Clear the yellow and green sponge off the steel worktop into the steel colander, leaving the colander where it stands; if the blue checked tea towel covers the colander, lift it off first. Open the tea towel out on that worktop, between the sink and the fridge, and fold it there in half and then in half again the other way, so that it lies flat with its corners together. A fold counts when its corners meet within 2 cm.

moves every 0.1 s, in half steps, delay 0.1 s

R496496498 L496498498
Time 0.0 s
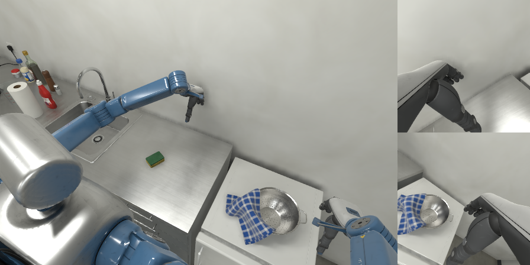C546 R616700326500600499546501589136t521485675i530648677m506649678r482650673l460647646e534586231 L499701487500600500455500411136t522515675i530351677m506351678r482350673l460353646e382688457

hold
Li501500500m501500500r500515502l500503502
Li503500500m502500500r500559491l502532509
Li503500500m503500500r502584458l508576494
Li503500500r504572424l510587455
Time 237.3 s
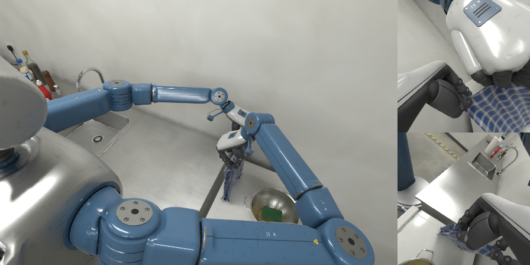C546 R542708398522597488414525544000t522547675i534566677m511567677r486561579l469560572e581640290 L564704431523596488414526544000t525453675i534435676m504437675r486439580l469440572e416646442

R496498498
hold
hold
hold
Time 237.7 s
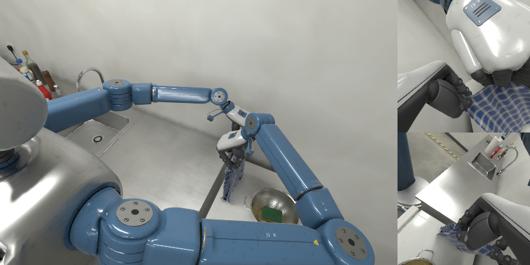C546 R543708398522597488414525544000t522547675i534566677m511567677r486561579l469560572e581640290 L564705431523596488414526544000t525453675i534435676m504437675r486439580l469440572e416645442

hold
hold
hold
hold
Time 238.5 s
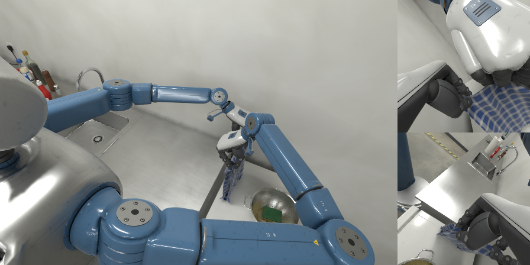C546 R543708398522597488414525544000t522547675i534566677m511567677r486561579l469560572e581640290 L564704431523596488414526544000t525453675i534435676m504437675r486439580l469440572e416645442

hold
R478498507500500498500 L478496509500500498500
R459498518 L459496518
R441498527e496510548 L443496529
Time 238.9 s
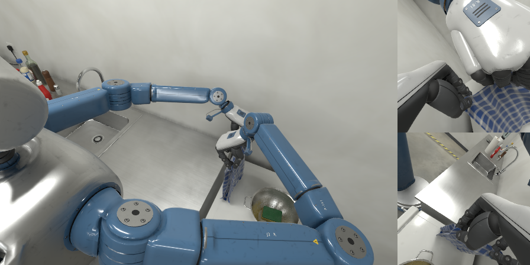C546 R541708399522597488414525544000t522547675i534566677m511567677r486561579l469560572e581641291 L562704431524596488414527544000t525453675i534435676m504437675r486439580l469440572e415646443

R433498531498500496500e495510558 L435496533498500498500
R431498531e493514560 L432498535498500498500
R431498531 L432500533498500498500
R433498531500500498500 L435498531498500498500
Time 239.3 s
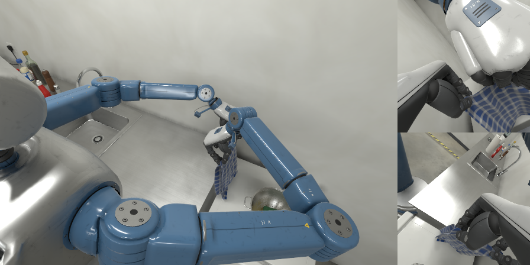C546 R528708406524596487414527543000t522547675i534566677m511567677r486561579l469560572e580643301 L549704438526596488414528543000t525453675i534435676m504437675r486439580l469440572e402647449

R433500529 L435498531498500498500e449512518
R433500529500500498500 L433498533e449510516
R431500531 L433500533498502498500e453510514
R429502531500502498500 L433502533e450516510
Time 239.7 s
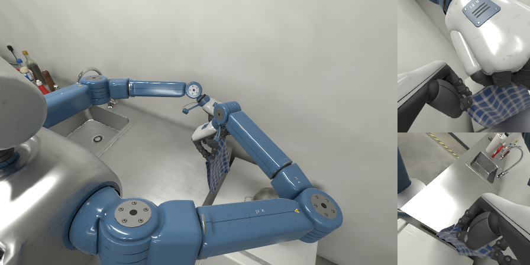C546 R515708412526596486414529543000t522547675i534566677m511567677r486561579l469560572e577646313 L536704444527595487415530543000t525453675i534435676m504437675r486439580l469440572e388649454

R431508531 L432506533e450518508
R429514531500500498500 L430514535498500498500e448522506
R426520534500500496500 L428520535
R422528536500500496500 L426528536496500498500
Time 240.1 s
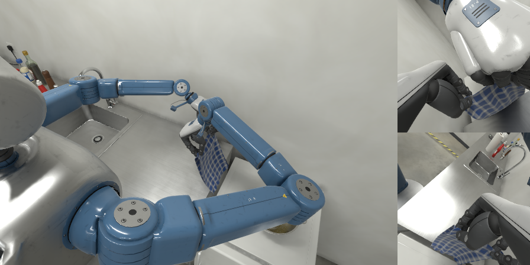C546 R502711419527595485415531543000t522547675i534566677m511567677r486561579l469560572e573649326 L523707451529595486416532543000t525453675i534435676m504437675r486439580l469440572e375652457

R422534536 L424532538496500496500
R424536536500500498500 L424538538
R424538534500500496500 L426538538498502498500e450530492
R424540534500500496500e451522570 L426538536498502498500e454526492
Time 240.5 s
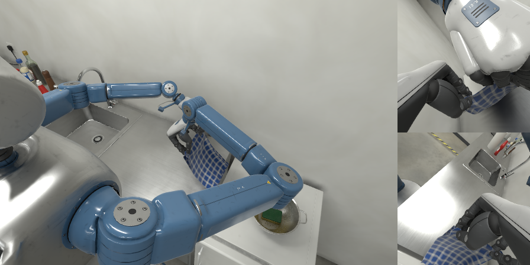C546 R485720428530594483416534543000t522547675i534566677m511567677r486561579l469560572e562656344 L506715460532594484417535542000t525453675i534435676m504437675r486439580l469440572e358660457

R424540534 L426538536498500496500e453530490
R426542534502500498500 L428542535498500496500e459532488
R427546531500500496500 L430546533
R431552529 L433550531498500498500
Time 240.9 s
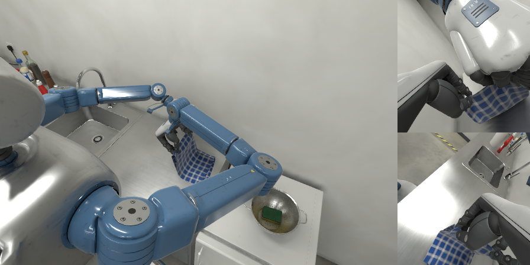C546 R472728434532593482417537542000t522547675i534566677m511567677r486561579l469560572e555659354 L493723467534593483417538542000t525453675i534435676m504437675r486439580l469440572e349664455

R433554529502498498500 L435552531
R437558527502498498500 L439558529498500498500
R439558527502500498500 L441558527498502496500e485530483
R441562525502500498500 L441562527
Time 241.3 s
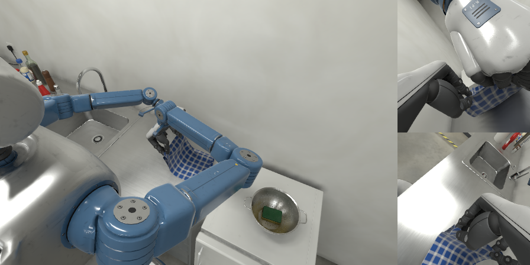C546 R459740441535592481418539541000t522547675i534566677m511567677r486561579l469560572e542665365 L480735473536591482418540541000t525453675i534435676m504437675r486439580l469440572e340671451

R441560525502500498500 L443560527500500498500
R441558525502500498500 L445558525498500498500
R445554523502500498500 L447554525498500498500
R451546520 L453544522e504516492
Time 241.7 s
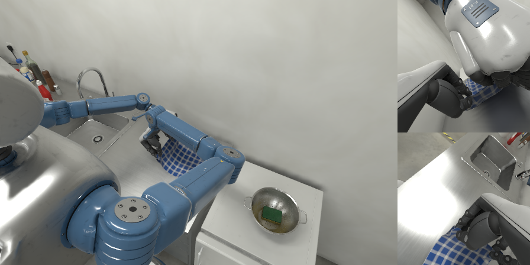C546 R446754447537591480419542541000t522547675i534566677m511567677r486561579l469560572e526673374 L467749480539590480420544541000t525453675i534435676m504437675r486439580l469440572e335679446

R457538518 L459536518e504508496
R459534516 L461532518
R459530516e453510522 L461530516
R463526514 L465526516
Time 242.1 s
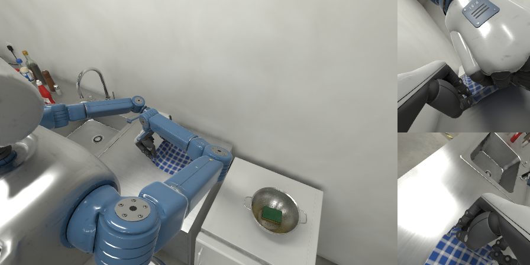C546 R438761451537591480419542541000t522547675i534566677m511567677r486561579l469560572e519676377 L459756484539590480420544541000t525453675i534435676m504437675r486439580l469440572e334680445

R469520512 L473520513
R482512505 L484510507
hold
L500496496
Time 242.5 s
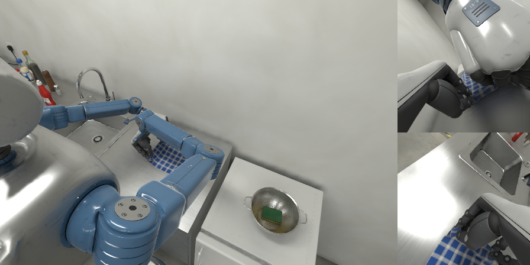C546 R433765454537591481419542541000t522547675i534566677m511567677r486561579l469560572e513677379 L454760486539590480420544541000t525453675i534435676m504437675r486439580l469440572e333682444

hold
R498498496
Rt502529490i495488494
Rt502522494i497496498m497495495r500499502l501499502
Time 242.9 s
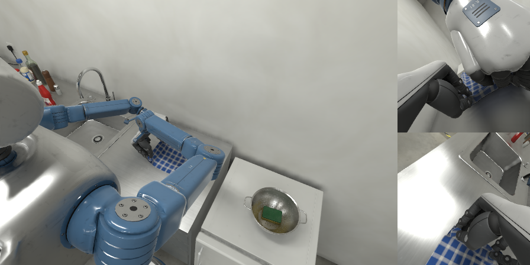C546 R433765454537591481419541541000t522547675i534566677m511567677r486561579l469560572e513677379 L454760486538590480419543541000t525453675i534435676m504437675r486439580l469440572e333682444

Rt500507499i500512502m499510499r500498505l501497506
Rt500495501i502520501m499518500r500497511l502495509
Rt499491502i500519501m499520501r500498507l501497509
Rt499489502i500519500m498518501
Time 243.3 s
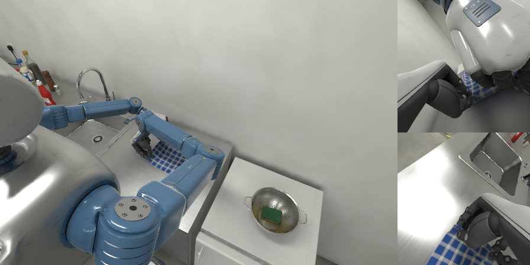C546 R433765454537591481419541541018t522546676i534585678m510584677r486558589l470555581e513677379 L454760486538590480419543541000t525453675i534435676m504437675r486439580l469440572e333682444

Rt500495501i499507500m499509501r500500503l500501504
Rt500499500m500502500l500500502
R500494498i500498500m501498500r500500503
R500480498r500500503
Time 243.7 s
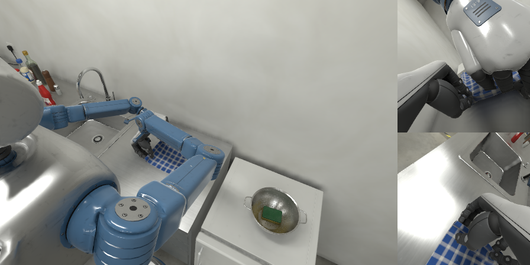C546 R433765454537591481419541541030t521541677i533592678m509593678r486558591l470555584e513677379 L454760486538590480420543541000t525453675i534435676m504437675r486439580l469440572e333682444

R502462496m500499500
R506450494m500499500
R512448491t500502500i500497500m500498500
R529458481504504506500t500506500i500494500m500495500
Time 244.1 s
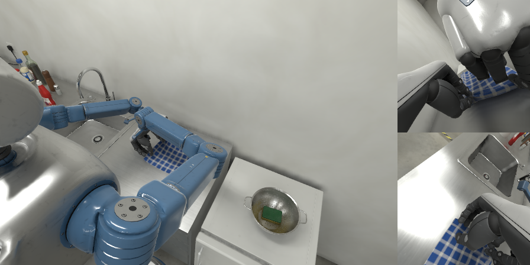C546 R433757453537591482419541541029t521541677i533591678m509591678r486557594l470555585e515675380 L454760486538590480420543541000t525453675i534435676m504437675r486439580l469440572e333682444

R554472465509506514500m500495500
R580488450511510520500t500501500i500498500m500499500e592542404
R597496441513512523500t501507498i500495499m500497499r500500498l501501499e598550377
R603504435515512523500t500501500i500499500m500499500r500499500l501500500 L502496496
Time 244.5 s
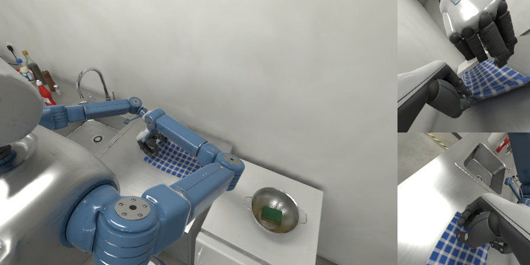C546 R445752446526596487417529548019t521546677i533586678m509587678r486557594l470555585e530677368 L454760486538590480420543541000t525453675i534435676m504437675r486439580l469440572e333682444

R603504435515512523500t500504499i500497499m500498499r500500499
R601506435515512523500t500507498i499497499m500496499r500500497l500500497
R601506437515512523500t500499500i500501500m500499500r500500501l500500501
R601504437515512525500l500500501
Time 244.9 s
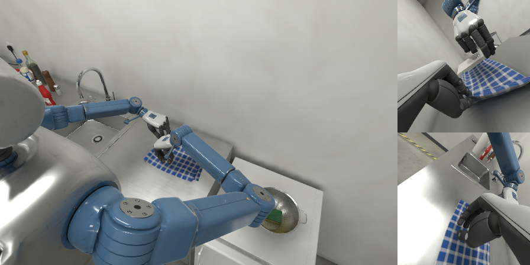C546 R465753434508600498419508558009t522553675i533582677m509584677r486557592l470556583e551683338 L454760486538590480419543541000t525453675i534435676m504437675r486439580l469440572e333682444

R601504437515512525500m500502501
R595506439515510523500
R586506446513510519500 L500498498
R564506459509508516500e523476427
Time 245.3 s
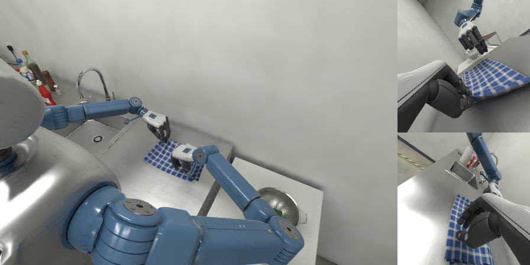C546 R485754422490599510424486563015t521548676i533585678m509585678r486557594l470555585e564680307 L454760486538590480420543541000t525453675i534435676m504437675r486439580l469440572e333682444

R543504472504506510500
R521504487
hold
R498498500500500500500
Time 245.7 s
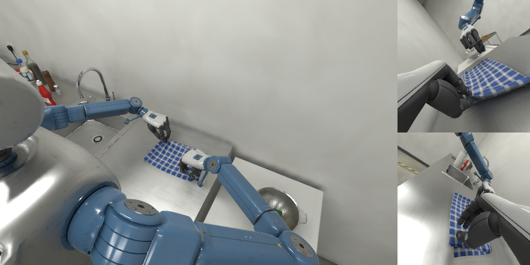C546 R492754418485598514427480566015t521548676i533585678m509585678r486557594l470555585e568676295 L454760486538590480419543541000t525453675i534435676m504437675r486439580l469440572e334682444

hold
hold
R500498496
hold
hold
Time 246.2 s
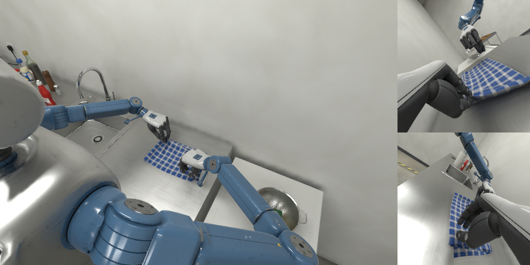C546 R492754418485598514427479566015t521548676i533585678m509585678r486557594l470555585e568676294 L454760486538590480419543541000t525453675i534435676m504437675r486439580l469440572e333682444

R498498498
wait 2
R496490494t500496500i500504500m500504500 L504478494504500502500
R492482490498498498500t500492500i500508500m500508500 L512456489508500504500
R489472488498496496500t500489500i500511500m500510500 L515434487512500505500e483460521
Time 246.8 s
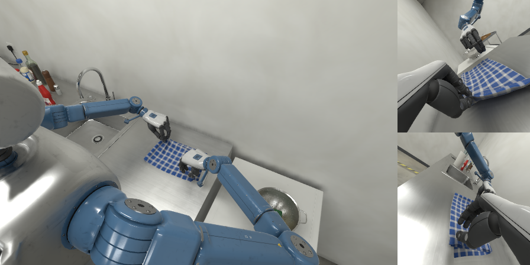C546 R492753417485598513427480566019t521546676i533587678m509587678r486557594l470555585e568676294 L455758486537591482419542541000t525453675i534435676m504437675r486439580l469440572e332681444

R487464487498496496500t500489500i500511500m500511500 L519422483512500507500e481450525
R487456481496494496500t500490500i500510500m500510500 L519414485514498509500e485446527
R483450479496494494500 L521416483514498509500e491448524
R481442479494494494500 L521414483514500507500e495446524
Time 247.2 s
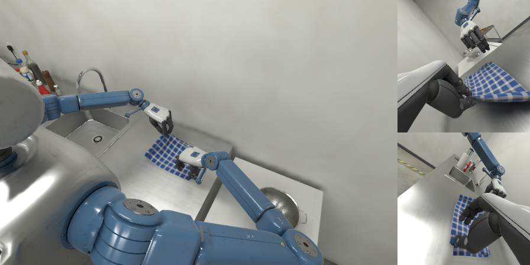C546 R490746414487599511424483563046t521533676i533600678m509600678r486557594l470555585e570672294 L459742483531595492416532544000t525453675i534435676m504437675r486439580l469440572e326671449

R479442479494494494500 L521416483514500507500
R479438481496492494500 L519414485514500507500
R477438485498492492500 L517414483512500507500
R475438489500492492500 L517414483512498505500e507446520
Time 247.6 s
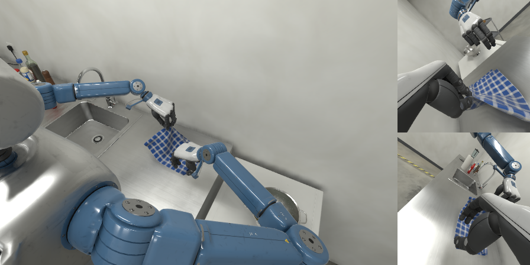C546 R486733410492599508421489560050t521531676i533602678m509602678r486557594l470555585e572668296 L463725481525597502414521547000t525453675i534435676m504437675r486439580l469440572e324659454

R472438493502490492500 L517416483514498503500e509446520
R470438497504490490500 L515416485514498501500e511450518
R470438497506490490500 L515416485514498501500
R472438499506492492500 L515414485514498501500
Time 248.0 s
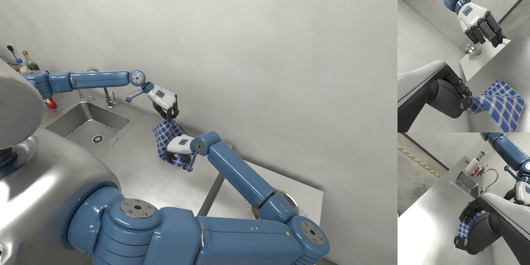C546 R480719409499599510416494553050t521531676i533602678m509602678r486557594l470555585e573663302 L468705478523596514413513547000t525453675i534435676m504437675r486439580l469440572e324644458

R472440499504492492500 L513416483514498503500
R472444497504492492500 L513416483514498503500
R476448497504492492500 L515416485514498503500e521448513
R480456499504492494500 L515418485514498503500
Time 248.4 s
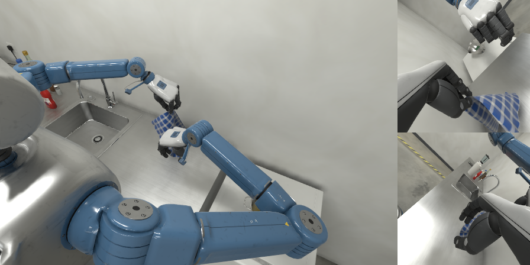C546 R476708410504599514413497549050t521531676i533602678m509602678r486557594l470555585e573661308 L470690476520595523412507547000t525453675i534435676m504437675r486439580l469440572e325637460

R484464499502494496500 L515420485512498503500
R488472499502496496500 L513436485510498502500
R490480498 L508454490508500502500
L502476494
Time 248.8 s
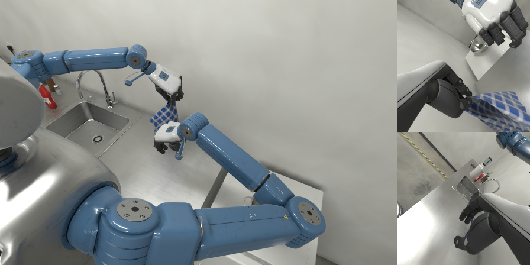C546 R473701410507598516411499545050t521531676i533602678m509602678r486557594l470555585e573659314 L474674474518593532411501546000t525453675i534435676m504437675r486439580l469440572e329626462

R496496498
hold
hold
hold
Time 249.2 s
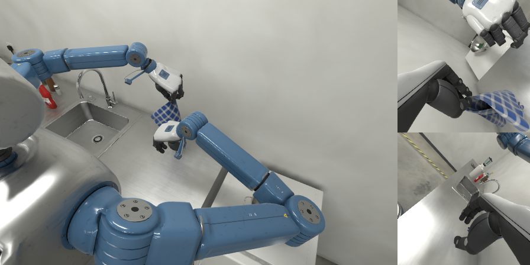C546 R473700410507599516411499545050t521531676i533602678m509602678r486557594l470555585e573659315 L474673474518593533411501546000t525453675i534435676m504437675r486439580l469440572e329626462

hold
hold
hold
hold
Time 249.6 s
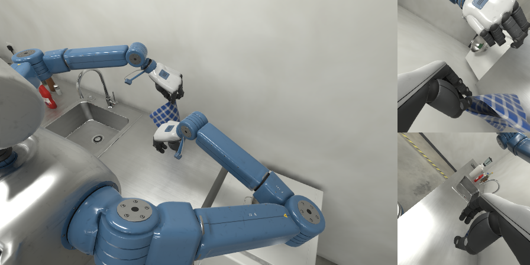C546 R473701410507599516411499545050t521531676i533602678m509602678r486557594l470555585e573659314 L474673474518593533411501546000t525453675i534435676m504437675r486439580l469440572e329626462

hold
hold
hold
hold
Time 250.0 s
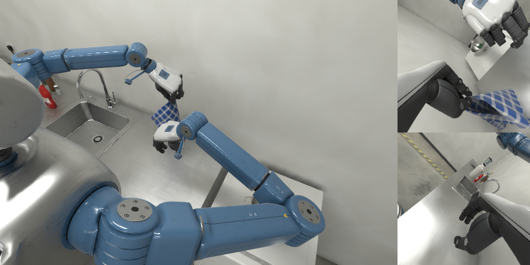C546 R473701410507599516411499545050t521531676i533602678m509602678r486557594l470555585e573659314 L474673474518593533411501546000t525453675i534435676m504437675r486439580l469440572e329626462

hold
hold
hold
hold
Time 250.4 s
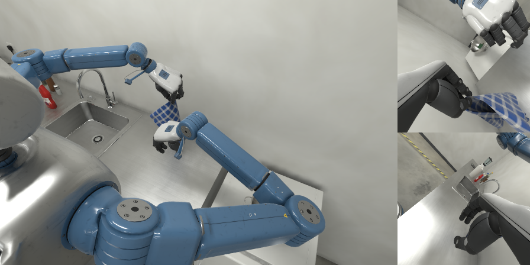C546 R473701410507599516411499545050t521531676i533602678m509602678r486557594l470555585e573659314 L474673474518593533411501546000t525453675i534435676m504437675r486439580l469440572e329626462

hold
hold
hold
hold
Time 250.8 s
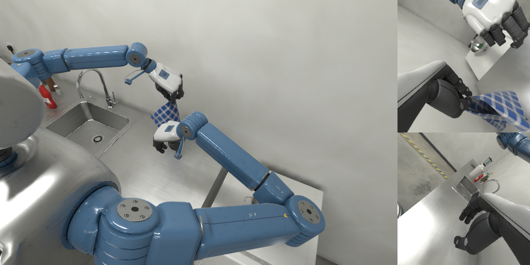C546 R473701410507599516411499545050t521531676i533602678m509602678r486557594l470555585e573659314 L474673474518593533411501546000t525453675i534435676m504437675r486439580l469440572e329626462

hold
hold
hold
hold
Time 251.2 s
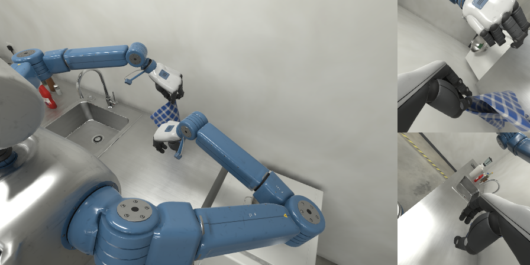C546 R473701410507599516411499545050t521531676i533602678m509602678r486557594l470555585e573659314 L474673474518593533411501546000t525453675i534435676m504437675r486439580l469440572e329626462

hold
hold
hold
hold
